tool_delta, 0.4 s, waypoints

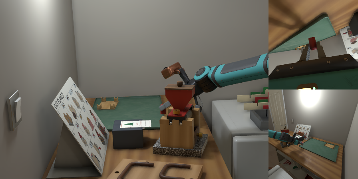R 98 540 1794, -77 57 30, -42 -9 -90, 23. Base. Camera 616, -1 25 97, 100 5 0

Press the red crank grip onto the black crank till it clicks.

R532514461478510550477 B500500500
